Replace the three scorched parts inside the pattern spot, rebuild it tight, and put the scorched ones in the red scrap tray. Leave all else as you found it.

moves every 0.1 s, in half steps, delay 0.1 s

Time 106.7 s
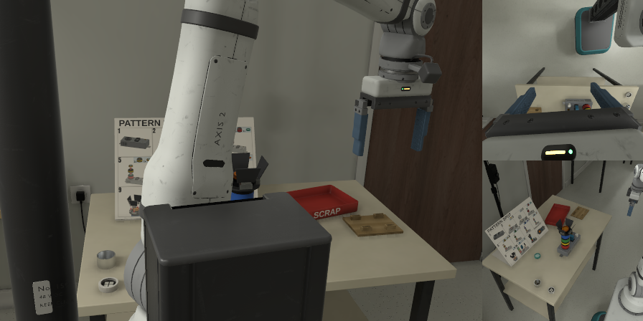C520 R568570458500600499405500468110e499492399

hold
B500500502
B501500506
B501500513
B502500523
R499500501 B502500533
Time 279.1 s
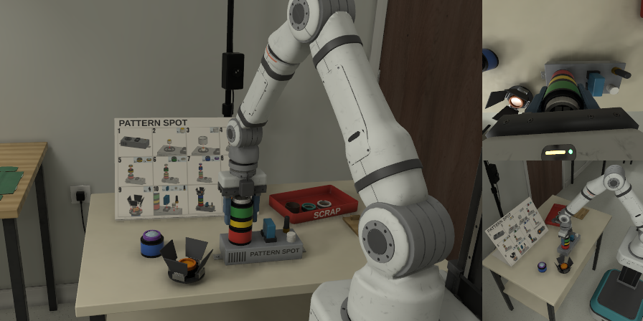C520 R506643529500600500599500511058e536512477

R500498500500618500500
R500498500500618500500
R500498500500618500500
R500498500499618501500
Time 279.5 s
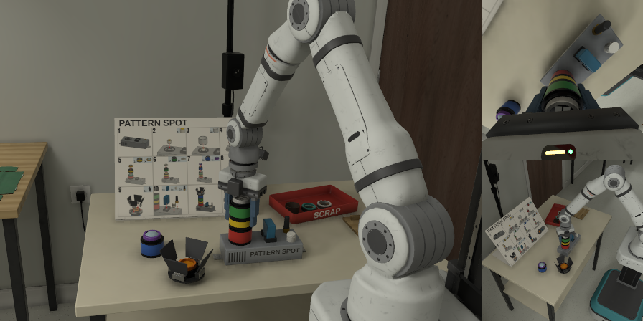C520 R507643529500600500575500434058e536512477

R500498500499620501500
R499498499500620500500
R499498499500618500500
R497498500500618503500
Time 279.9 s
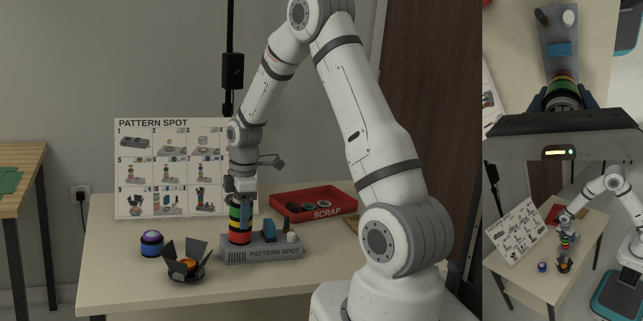C520 R507643529501600500501500400058e536512477

R497498500500618503500
R497498500500618503500
R499498501501618501500
R499498501501618501500
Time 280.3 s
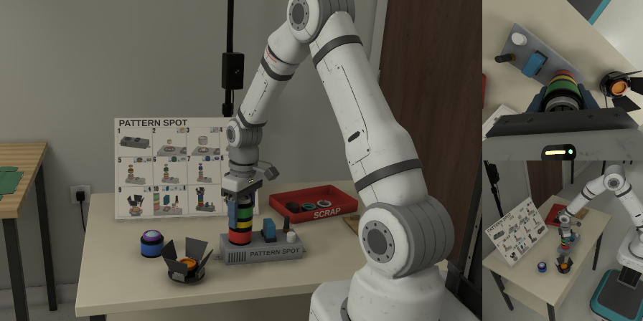C520 R507643529501600500427500432058e536512477

R499498501501618501500
R499498501501620501500
R499498501501620501500
R499498501501618501500
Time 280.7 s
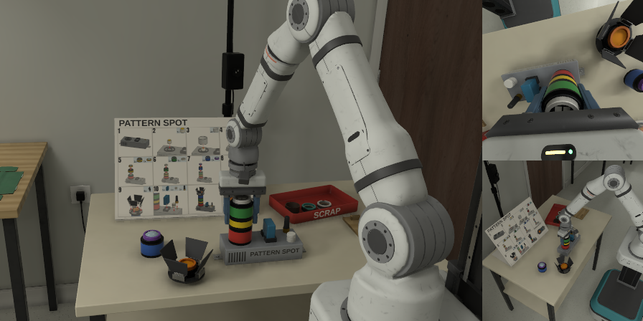C520 R506643529501600500400501509058e536513477

R499498501501618501500
R499498501501618501500
R499498501501618501500
R499498501501618501500
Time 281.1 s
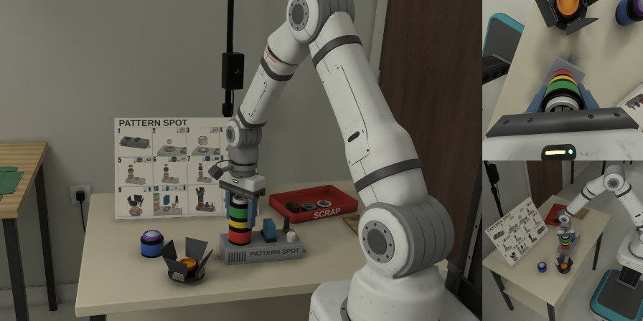C520 R506643529500600499440501580058e536513478

R500498503501618501500
R500498503501618501500
R500498503501620501500
R500498503500620500500
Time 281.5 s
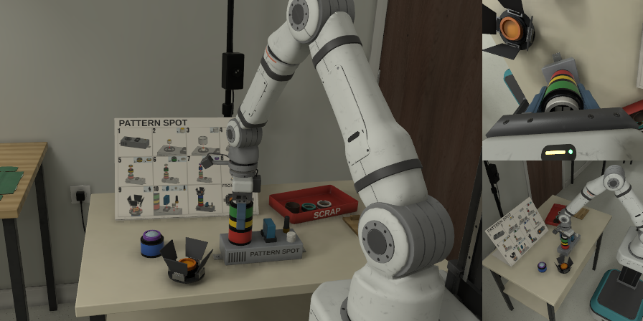C520 R506643529500600499519501598058e536513478

R501498501500610500500
R500498500500572500500
hold
hold
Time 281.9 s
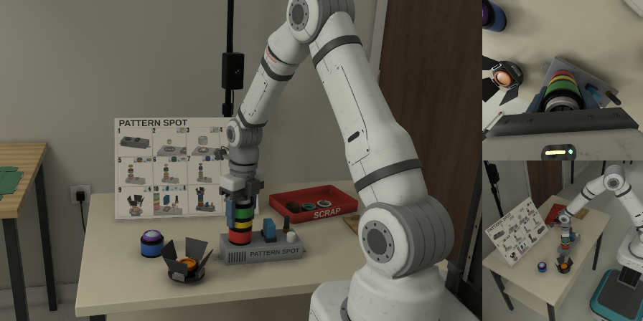C520 R506643529500600500574500567058e536513478

hold
R500500500500500500510
R500500500500500500508
hold
R500500500
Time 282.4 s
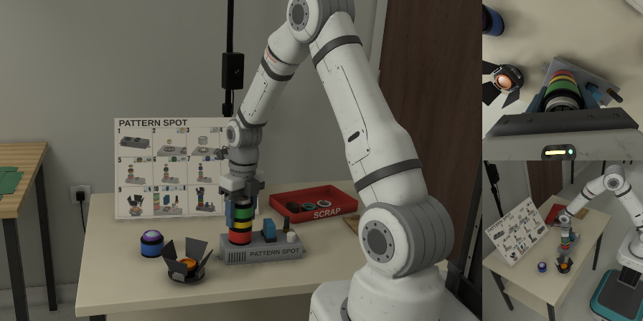C520 R506643529500600500574500567068e536513478

R500500500500474500500
R500500500500430500500
R501500499500396500500
R501500499500384500500
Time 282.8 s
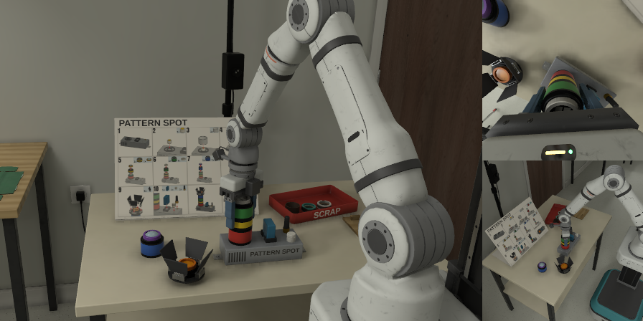C520 R506643529500600500550500587066e536513478

R500500500500382500500
R500500500500382500500
R500500500500382500500
R500498500501382501500
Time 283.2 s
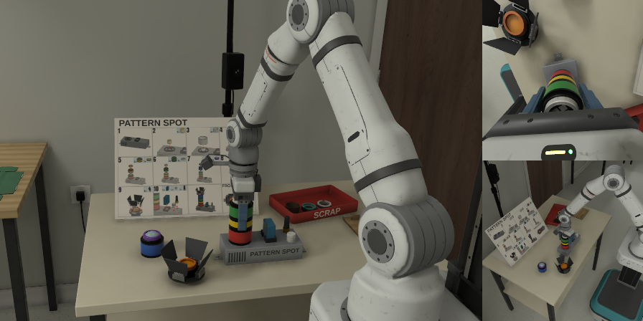C520 R506643529500600499469501595066e536513478

R500498500501382501500
R500500500501382499500
R500500500501382499500
R500500500500382500500
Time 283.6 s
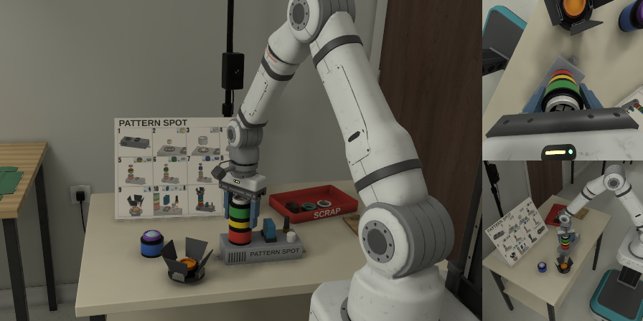C520 R506643529500600500409500541066e536513477

R500500500500382500500
R500500500500382500500
R500500500501380499500
R500500500501380499500
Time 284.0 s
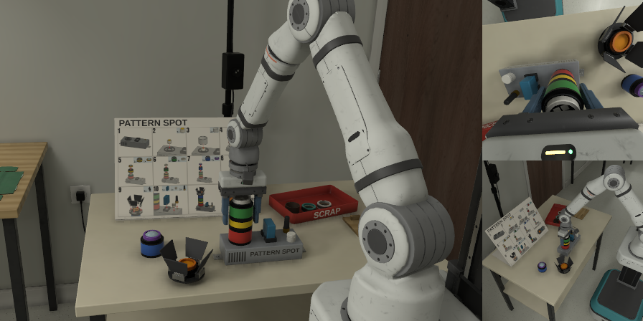C520 R506643529500600500413500450066e536513478

R500500500500382500500
R500500500500382500500
R500498500501382499500
R500498500501382499500
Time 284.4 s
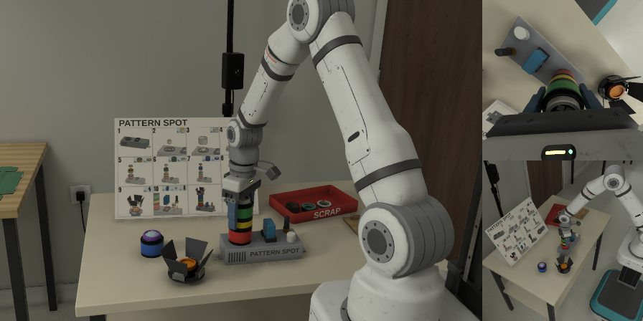C520 R506643529500600500469500405066e536513478

R500500500500382500500
R500500500500382500500
R500500500501382499500
R501500499501382499500
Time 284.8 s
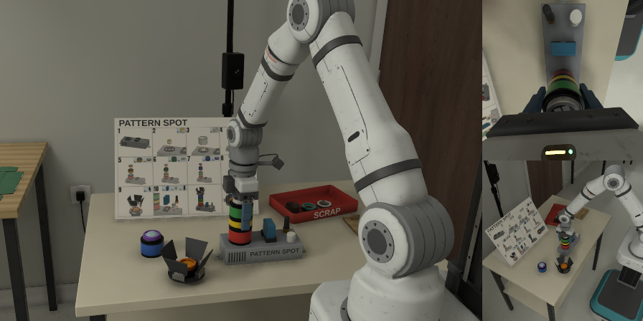C520 R506643529500600500550500413066e536513478

R500500500500382500500
R500500500500382500500
R500500500500382500500
R500500500500382500500
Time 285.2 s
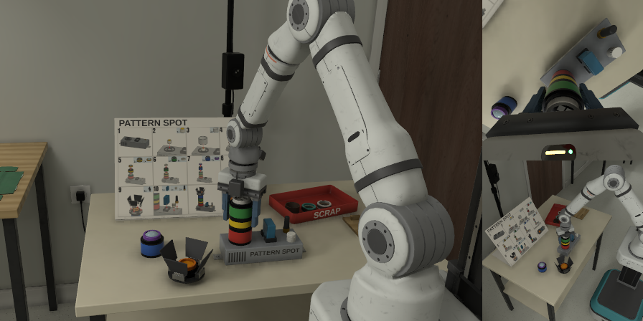C520 R506643529500600500598500479066e536513478

R500498500500406500500
R500498500500450500500
hold
R500500500
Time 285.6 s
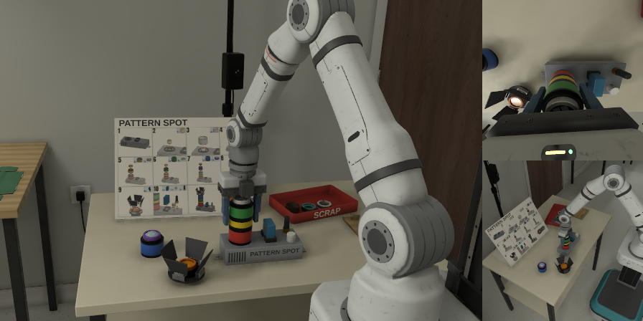C520 R506643529500600500595500532066e536513478

hold
R500500500500500500460
R500500500500500500460
R500500500500500500460
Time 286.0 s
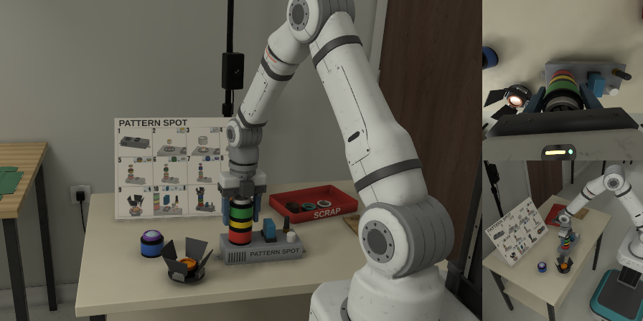C520 R506643529500600500595500532059e536513478

R500500500500500500460
R500500500500500500490
R500500500500500500490
R500500500500526500490
R500500500500570500500
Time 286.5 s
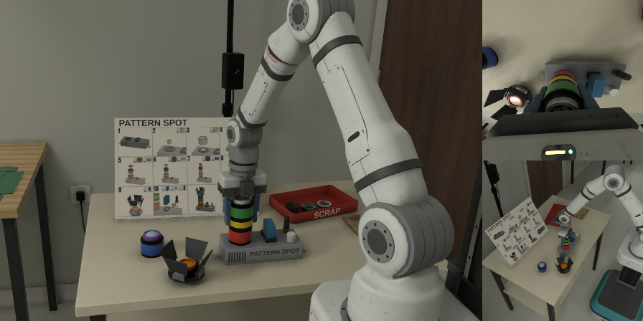C520 R506643529500600500597500526058e536513478

R500500500500604500500
R500500500500616500500
R499500499500618500500
R499500499500618500500
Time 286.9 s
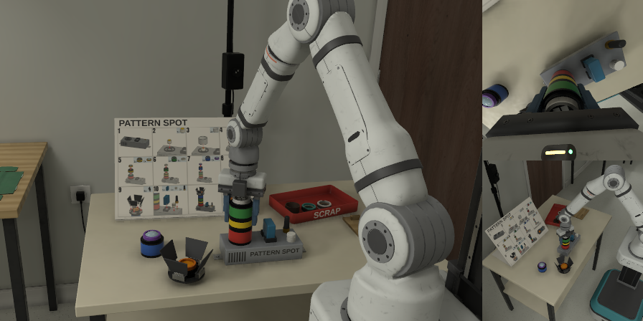C520 R507643529500600500592500461058e536513478

R499500499500618500500
R499500499500618500500
R497500500500620500500
R497500500500620500500
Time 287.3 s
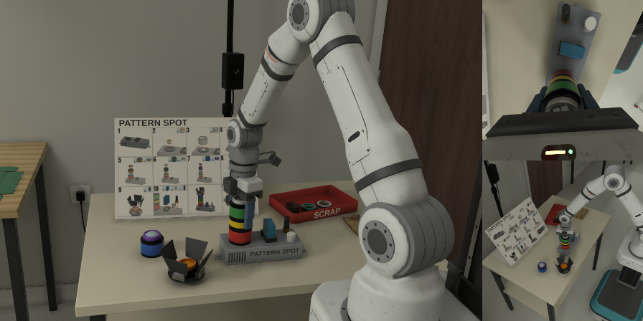C520 R507643529500600500532500405058e536513478

R497500500501618501500
R497500500500618503500
R499500501499618501500
R499500501500618500500
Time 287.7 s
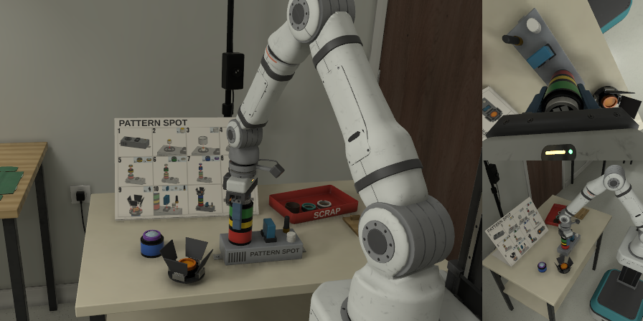C520 R507643529500600500451500413058e536513478

R499500501501618501500
R499500501500618503500
R497500503501618501500
R499500501501618501500
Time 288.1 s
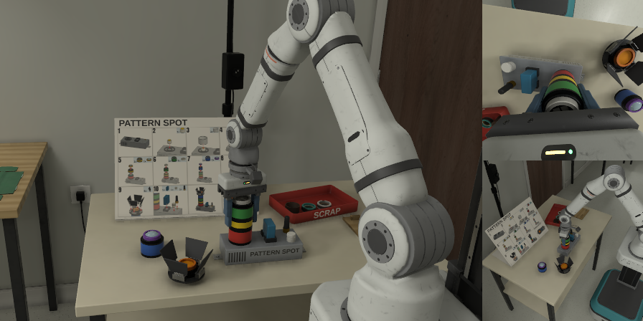C520 R507643528501600500403500478058e536513478

R500500503501620501500
R500500503501620501500
R500500503501618501500
R500500503501618501500
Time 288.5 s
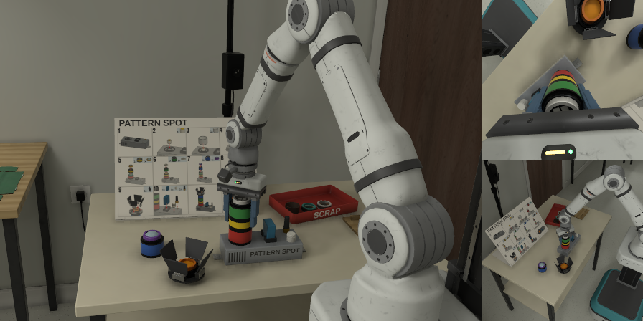C520 R506643528501600500418501558058e536513478

R500500503501618501500
R500500503501618501500
R501500501501618501500
R501500501501620501500
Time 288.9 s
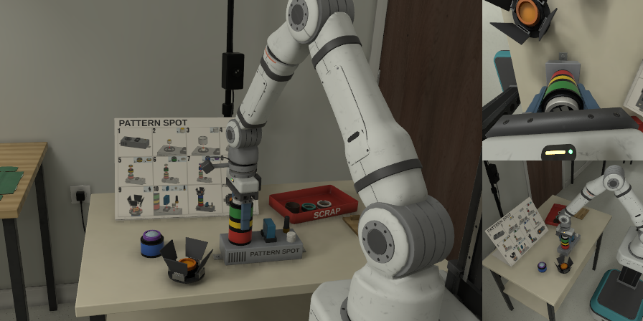C520 R506643529500600499488501599058e536513478

R501500501501620501500
R501500501501618501500
R500500500501592501500
R500500500500550500500
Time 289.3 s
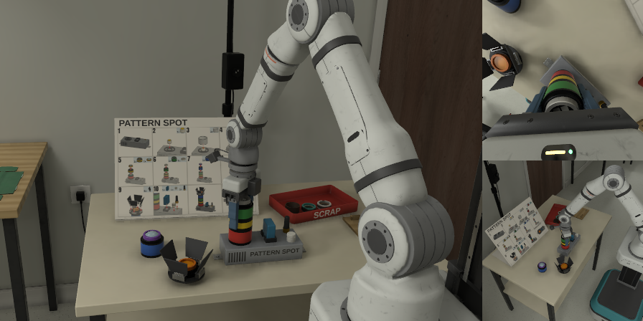C520 R506643529500600500565500576058e536513478

hold
hold
hold
R500500500501500501510
R500500500501500501508
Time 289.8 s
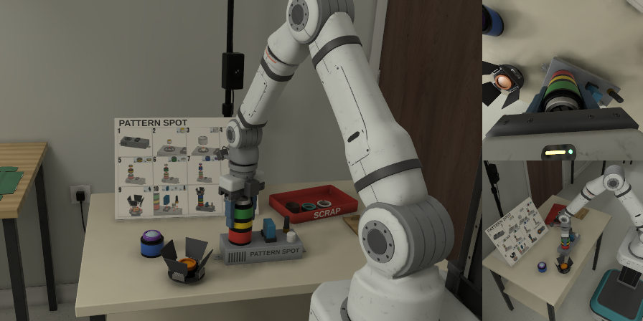C520 R506643529500600500574500567058e536513478

hold
hold
R500500500500476500500
R500500500501438499500
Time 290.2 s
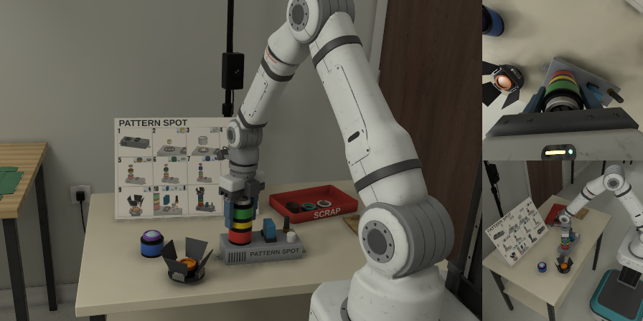C520 R506643529500600500571500571066e536513478

R500500500501408499500
R500500500500396500500
R500500500500396500500
R500500500500396500500
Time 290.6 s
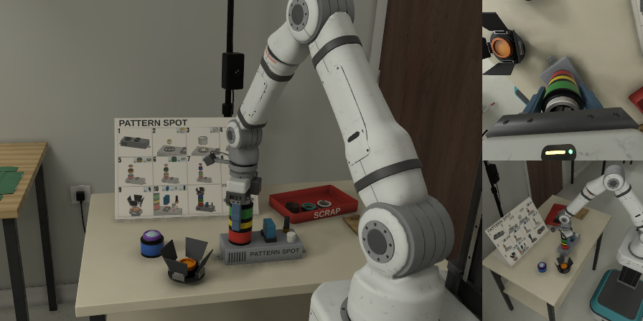C520 R506644529500600500510500600066e536513478

R500498500500396500500
R500498500500394500500
R500500500500418500500
R500500500500458500500
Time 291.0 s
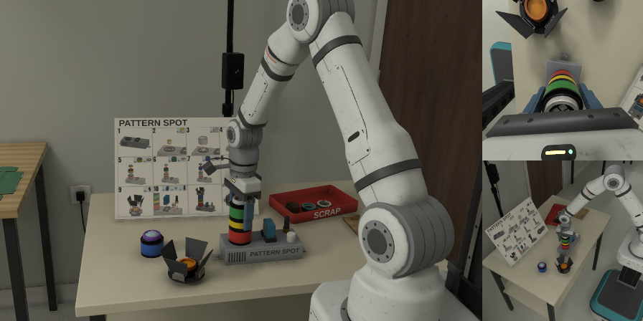C520 R506643529500600500444500583066e536513478

R500500500500488500500
hold
hold
R500500500500500500460
R500500500500500500460
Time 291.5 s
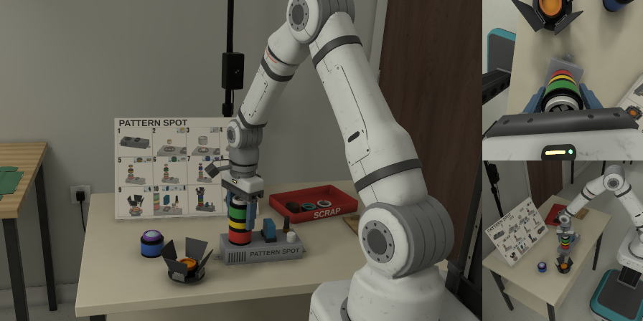C520 R506643529500600500439500580066e536513478

R500500500500500500460
R499500501500500500460
R499500501500500500490
R499500501500500500490
R500500500500520500490
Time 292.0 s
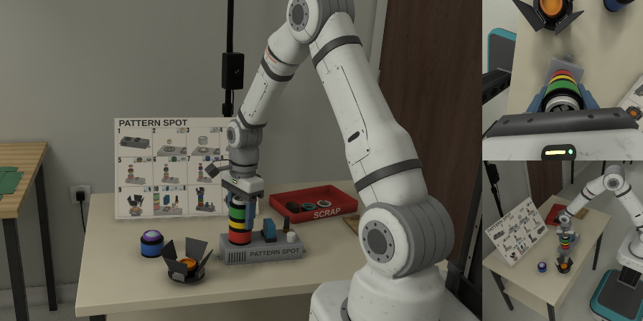C520 R506643529500600500439500579058e536513478

R500500500500556500500
R500500500500586500500
R500500500500596500500
R500500500500592500500
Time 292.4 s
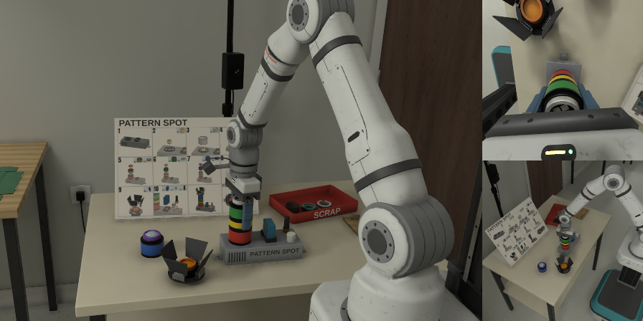C520 R506643529500600500477500597058e536513478

R500500500500582500500
R500500500500572500500
R500500500500562500500
R499500501500552500500
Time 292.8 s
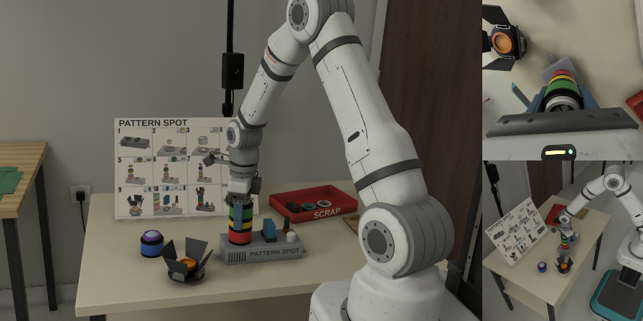C520 R507643529500600500530500595058e536513478

R500500500501550501500
R500500500500540500500
R500500500500524500500
hold
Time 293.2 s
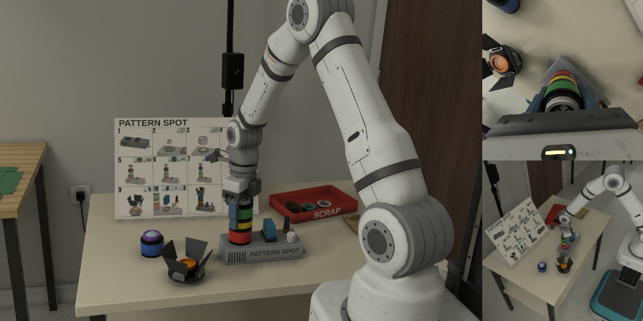C520 R506644529500600500553500585059e536513478

hold
R500500500500516500500
R500500500500526500500
R500500500500530500500
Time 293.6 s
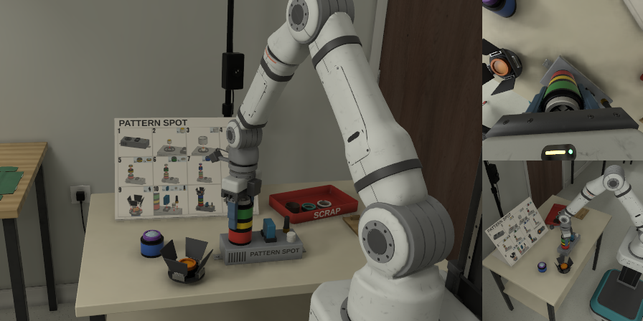C520 R506644529500600500559500581058e536513478

R500500500500526500500
R501500499500530500500
R501500499500526500500
R500500500500520500500
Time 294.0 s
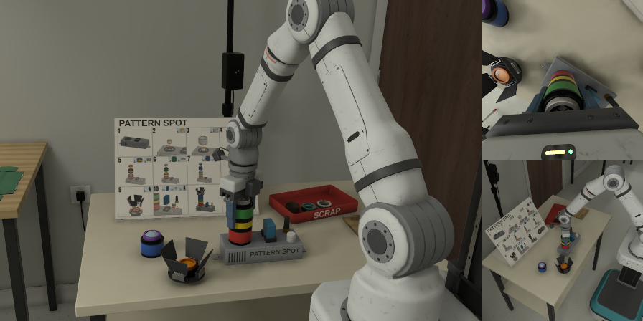C520 R506644529500600500568500574059e536513478

hold
hold
R500500500500510500511
hold
hold
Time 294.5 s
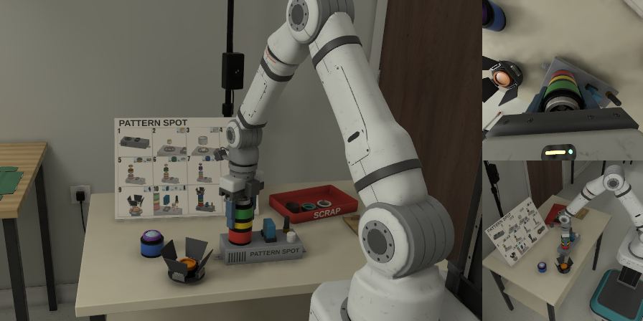C520 R506644529500600500570500572059e536513478

hold
hold
hold
R500496500
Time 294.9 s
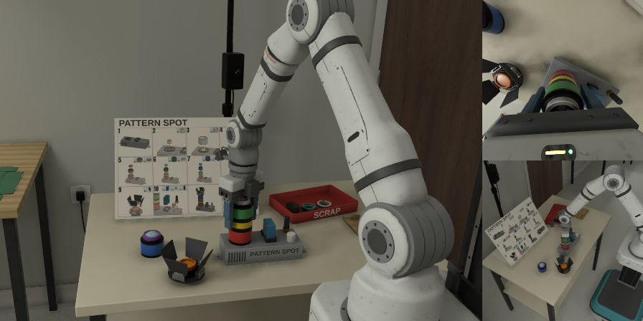C520 R506644529500600500573500569070e536513478

R500472500
R500446500
R500424500
R500416500500496500500
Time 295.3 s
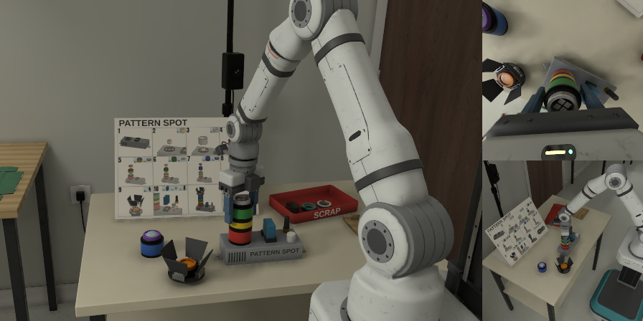C520 R506636529500600500573500569070e539509473

R494428500500474500500
R487446499500446500500
R472468501500416500500
R458482501500398500500
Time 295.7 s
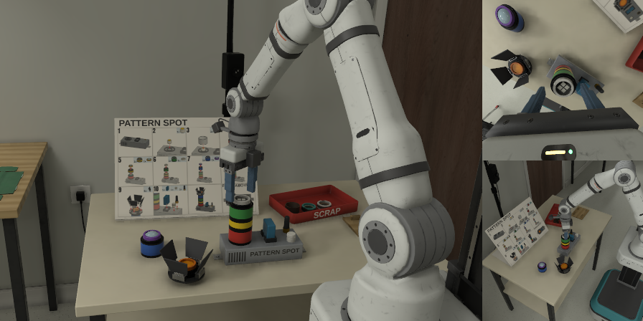C520 R505623529500600500553500585070e541505467

R448494500500390500500
R442500500500388500500
R438506502501388499500
R435508502501386499500
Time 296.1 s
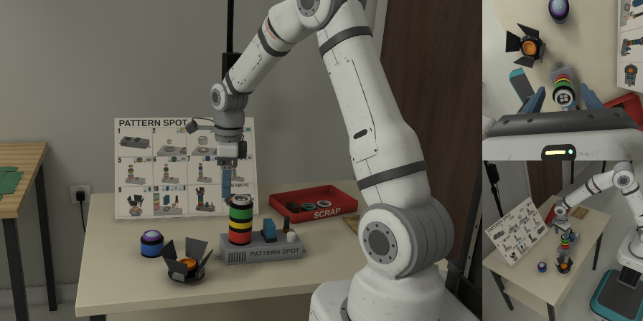C520 R494622529500600500478500598070e535507468

R431514500500386500500
R431516500500388500500
R431518500500388500500
R431520500500388500500
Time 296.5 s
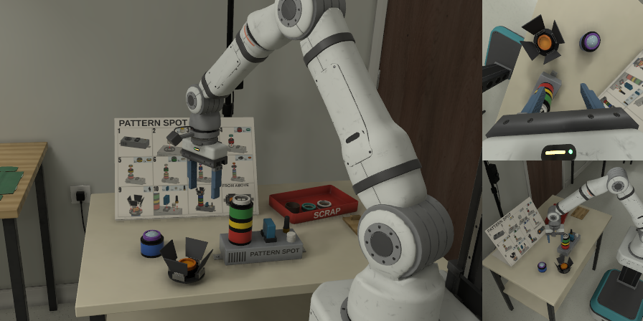C520 R480625529501600500415500552070e527513471

R429524502500388500500
R432528502500386500500
R435530502500386500500
R436534500500388500500
